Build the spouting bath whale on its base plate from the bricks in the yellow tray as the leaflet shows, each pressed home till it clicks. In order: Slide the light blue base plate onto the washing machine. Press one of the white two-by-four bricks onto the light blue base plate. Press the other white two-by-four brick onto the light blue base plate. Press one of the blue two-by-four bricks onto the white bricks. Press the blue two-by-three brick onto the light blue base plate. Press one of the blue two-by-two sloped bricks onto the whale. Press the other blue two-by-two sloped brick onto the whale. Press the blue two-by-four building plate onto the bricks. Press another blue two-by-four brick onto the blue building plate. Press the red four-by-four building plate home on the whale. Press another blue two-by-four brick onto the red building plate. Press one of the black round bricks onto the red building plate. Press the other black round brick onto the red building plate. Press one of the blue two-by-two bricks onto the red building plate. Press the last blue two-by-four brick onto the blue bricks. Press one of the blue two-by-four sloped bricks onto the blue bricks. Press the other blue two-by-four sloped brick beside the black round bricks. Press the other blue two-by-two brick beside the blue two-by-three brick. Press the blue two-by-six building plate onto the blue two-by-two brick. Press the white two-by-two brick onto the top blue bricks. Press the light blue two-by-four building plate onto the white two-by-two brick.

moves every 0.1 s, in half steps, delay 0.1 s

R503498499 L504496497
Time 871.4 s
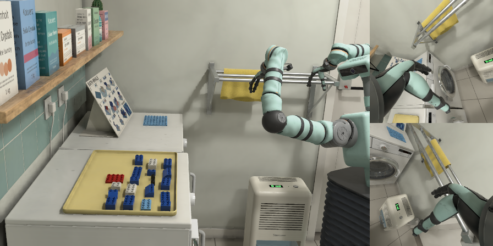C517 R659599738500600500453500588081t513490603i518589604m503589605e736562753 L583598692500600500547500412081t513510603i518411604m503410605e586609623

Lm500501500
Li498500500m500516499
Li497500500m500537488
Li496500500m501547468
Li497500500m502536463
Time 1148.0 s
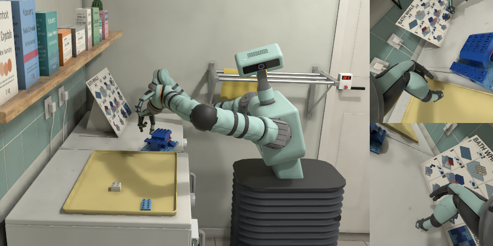C517 R453647776501600500414501448064t513501604i518578605m503578605e528647777 L461637662499600501582501442023t513485604i513436605m505463563e518596586

L473498381498474499500
L473498381500474500500
L473502381500474500500
L473506381498474499500
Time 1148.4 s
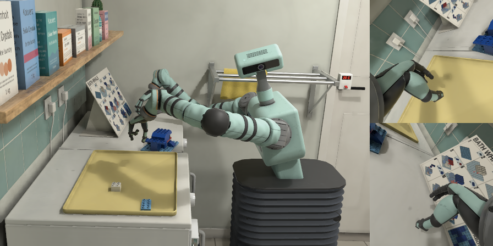C517 R453647776501600500414501448064t513501604i518578605m503578605e528647777 L455637635499600501592501460023t513485604i513436605m505463563e526596572

L473510381498474499500
L475514382500474500500
L474518384499474502500
L473524385499474502500
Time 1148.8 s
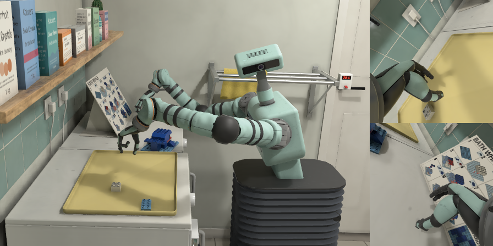C517 R453647776501600500414501448064t513501604i518578605m503578605e528647777 L448640609500600501598501479023t513485604i513436605m505463563e533599563

L475536391498472499500e508514488
L479546404498472499500
L486548439499478502500
L495548470499486502500
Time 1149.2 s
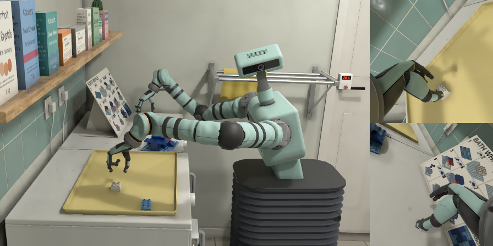C517 R453647776501600500414501448064t513501604i518578605m503578605e528647777 L443649587500600501600500499023t513485604i513436605m505463563e536602559

L500528491
hold
hold
hold
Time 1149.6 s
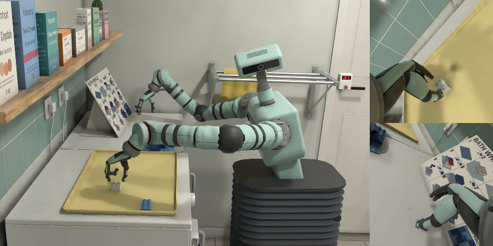C517 R453647776501600500414501448064t513501604i518578605m503578605e528647777 L442654584499600500600501503023t513485604i513436605m505463563e536604558

hold
hold
hold
L503496504
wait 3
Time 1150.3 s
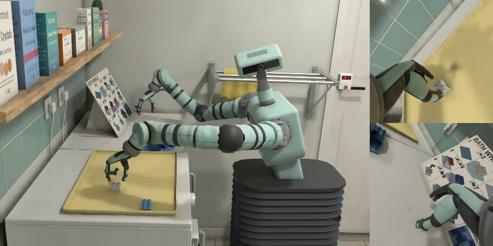C517 R453647776501600500414501448064t513501604i518578605m503578605e528647777 L442654585499600500600501503023t513485604i513436605m505463563e536604558

L503508499
L503520499498498499500
L502522501
L502518501500500500500
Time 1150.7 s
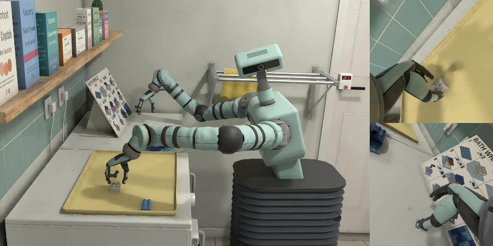C517 R453647776501600500414501448064t513501604i518578605m503578605e528647777 L442657585500600499600500504023t513485604i513436605m505463563e535605559

L503510499
L503504499t500498500i500502500
Lt500492500i500508500
Lt500498500i500502500
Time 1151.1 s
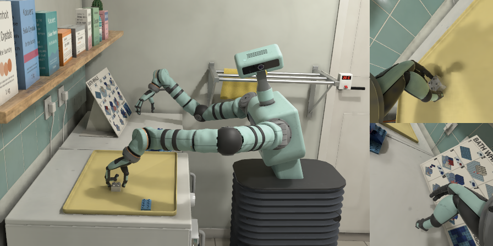C517 R453647776501600500414501448064t513501604i518578605m503578605e528647777 L442660585500600500600500504022t513485604i513437605m505463563e535607559

Lt500494499i501506499m500500498
Lt500489498i501511498m500500497
Lt501485497i502514497
Li501513497m500500497
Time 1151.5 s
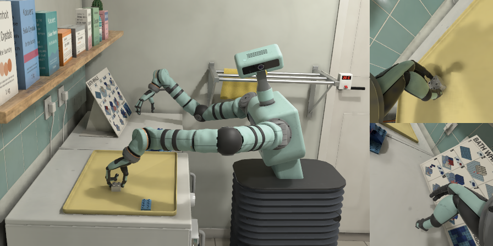C517 R453647776501600500414501448064t513501604i518578605m503578605e528647777 L442660585500600500600500504016t513481604i513441605m505463561e535607559

Lt501485496i501514496m500500497
hold
Lm500500497
L502492501
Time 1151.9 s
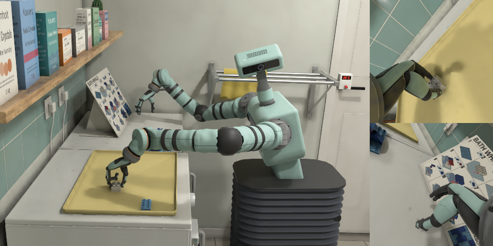C517 R453647776501600500414501448064t513501604i518578605m503578605e528647777 L442660585500600500600500504015t513480604i512441605m506463557e535607559

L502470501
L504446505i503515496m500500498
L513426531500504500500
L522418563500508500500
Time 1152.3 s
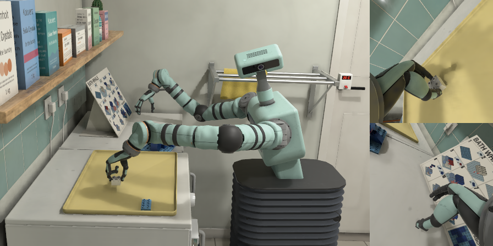C517 R453647776501600500414501448064t513501604i518578605m503578605e528647777 L443652586500600500600500503015t513480604i513441605m506463555e536605559

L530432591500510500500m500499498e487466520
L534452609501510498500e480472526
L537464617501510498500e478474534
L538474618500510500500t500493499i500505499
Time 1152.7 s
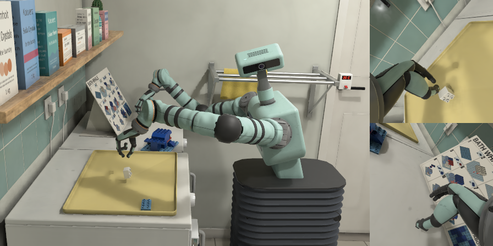C517 R453647776501600500414501448064t513501604i518578605m503578605e528646777 L449639607500600500600500496000t514468601i515454602m506462553e534597562

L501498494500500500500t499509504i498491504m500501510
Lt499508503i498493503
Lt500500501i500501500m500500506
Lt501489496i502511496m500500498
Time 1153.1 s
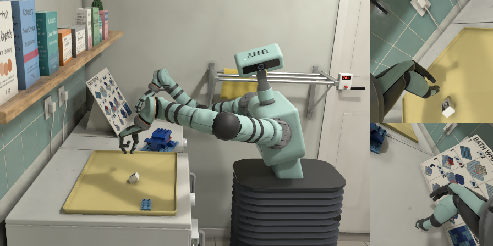C517 R453647776501600500414501448064t513501604i518578605m503578605e528647777 L450639610500600500600500495004t513473604i513449605m506464561e533596564

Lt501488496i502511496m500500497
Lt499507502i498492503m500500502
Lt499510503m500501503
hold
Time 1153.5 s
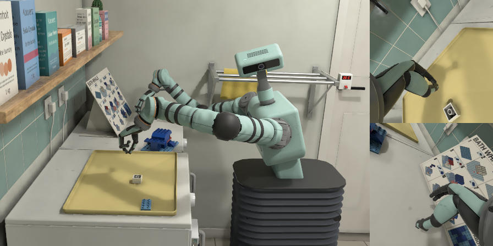C517 R453647776501600500414501448064t513501604i518578605m503578605e528647777 L450639610500600500600500495000t513469603i514452604m506464560e533596563

L513502497481500502500t500510501i500491500m499500501
L528510494456500502500t500513500i500488499
L533518492443498502500i500489500
L532524494438498502500
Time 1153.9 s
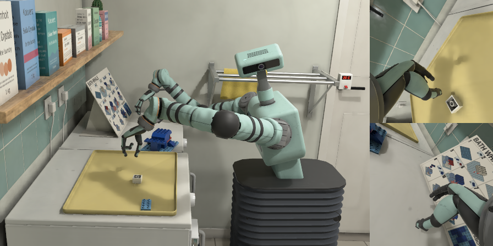C517 R453647776501600500414501448064t513501604i518578605m503578605e528647777 L453641608499598479600500495018t513482605i513439605m505464562e533595565

L530532495438500502500i500497500
L527542496438500502500
L519542498449500503500
L510540498466500501500e469510538
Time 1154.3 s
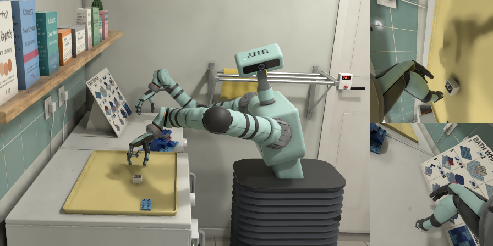C517 R453647776501600500414501448064t513501604i518578605m503578605e528647777 L459649605497578438600500495025t512486604i513435605m505464562e527594572

L507528499482498500500
L504508500
hold
hold
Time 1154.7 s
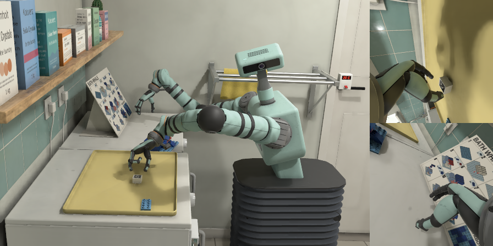C517 R453647776501600500414501448064t513501604i518578605m503578605e528646777 L459653605497570429600500496025t512487604i513434605m505464562e523595577

L502516492
L502532487500502500500
L502528483
L502518483
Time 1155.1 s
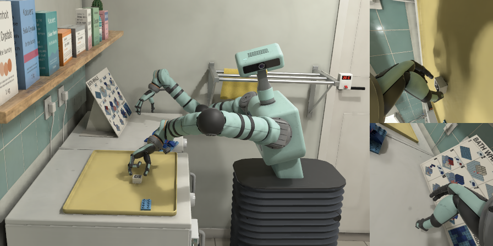C517 R453647776501600500414501448064t513501604i518578605m503578605e528646777 L459658604497570429600500496025t512487604i513434605m505464562e523597576

L503510486
L504504493t500497500i500503500
Lt500491500i500508500
Lt500497500i500505500
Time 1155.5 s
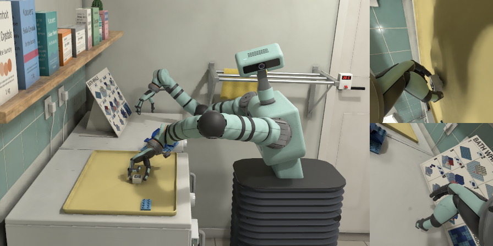C517 R453647776501600500414501448064t513501604i518578605m503578605e528646777 L459661601497570429600500495023t513485604i513436605m505464562e523599574

Lt500494499i500505499
Lt501488497i501511497m501500498
Lt502481495i502517495m501500497
hold
Li502517496m500500497
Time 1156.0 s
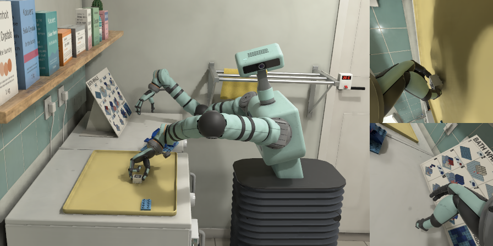C517 R453647776501600500414501448064t513501604i518578605m503578605e528646777 L459661601497570429600500495015t513479604i513441605m506464560e523599574

Lm500500497
Lt501483495
Lm500500497
hold
L501494498
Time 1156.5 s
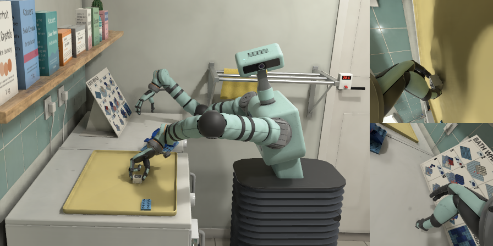C517 R453647776501600500414501448064t513501604i518578605m503578605e528646777 L459661601497570429600500495015t513479604i513441605m506464556e523599574

L501486498m500499498
L503478499
L503466499502500501500
L503458499504500500500
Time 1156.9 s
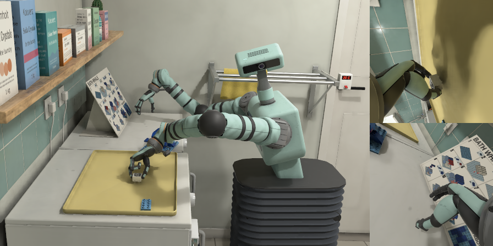C517 R453647776501600500414501448064t513501604i518578605m503578605e528646777 L459658601497570429600500495015t513479604i513441605m506463554e524598574

L503470495526500498500
L502486492548500498500
L503492490557500498500
L501494489557500498500
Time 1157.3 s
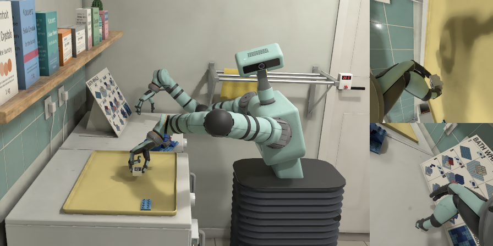C517 R453647776501600500414501448064t513501604i518578605m503578605e528646777 L459653601497583444600500495015t513479604i513441605m506463553e530596568

L501494489557500498500
L503496490560500497500
L503498490560500497500
L502498487560500497500
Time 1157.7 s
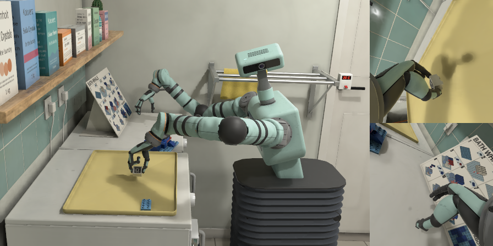C517 R453647776501600500414501448064t513501604i518578605m503578605e528646777 L459653601500599485600500495015t513479604i513441605m506463553e539598557

L501498489560500497500
L501498489560500497500
L503500490560500497500
L503502490561498500500
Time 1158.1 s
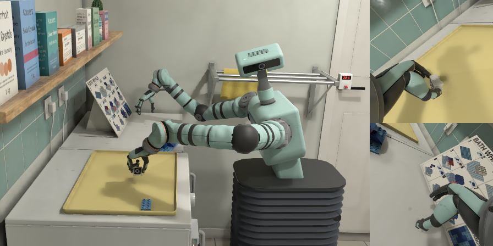C517 R453647776501600500414501448064t513501604i518578605m503578605e528646777 L459653600502596529600499495015t512479604i513441605m506463553e547602551

L500502491559498499500
L500506491555500497500
L501520494537500498500
L503532499
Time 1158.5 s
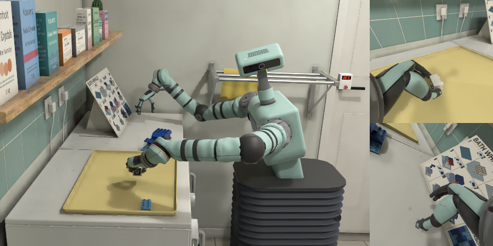C517 R453647776501600500414501448064t513501604i518578605m503578605e528646777 L459653599504575567600500495015t512479604i513441605m506463553e551610547

L504526502
L504518502
L502510501
L502504501
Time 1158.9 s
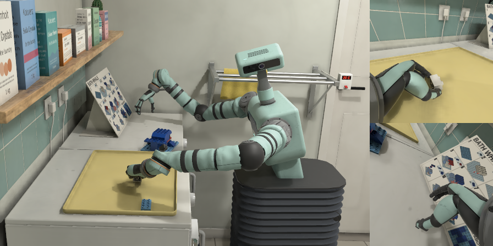C517 R453647776501600500414501448064t513501604i518578605m503578605e528646777 L459659599504570571600500495015t512479604i513441605m506463553e551614547

hold
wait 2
Lt500492498i501509498
Lt499500500i500501500
Lt500501500i500499500
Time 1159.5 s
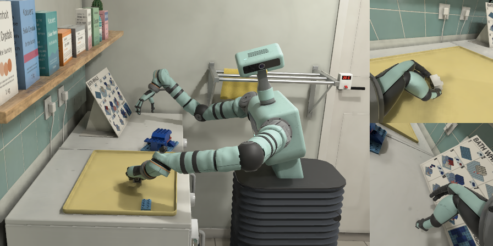C517 R453647776501600500414501448064t513501604i518578605m503578605e528646777 L459660599504570571600500495015t512479604i513441605m506463553e551615547

Lt500501500i500498500
Lt500501500i500498500
Lt500502500i500498500
Lt500506500i500496500m500501503
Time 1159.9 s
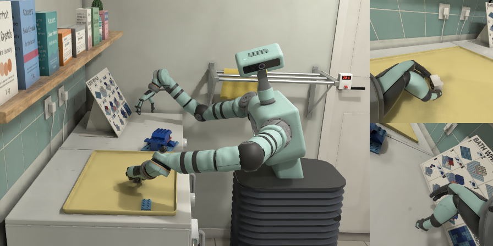C517 R453647776501600500414501448064t513501604i518578605m503578605e528646777 L459660599504570571600500495019t512481604i512438605m506463553e551615547

Lt501505500m500500505
Lm500500505
Lm500500505
Lm500500504
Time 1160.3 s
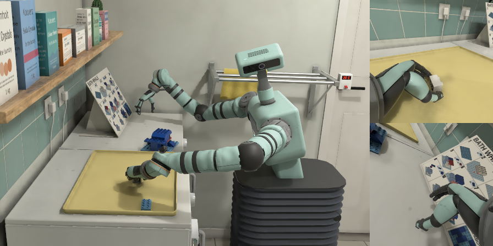C517 R453647776501600500414501448064t513501604i518578605m503578605e528646777 L459660599504570571600500495025t513486604i512434605m506463558e551615547

hold
Lt500501500m500500502
hold
L502488496
L502476492
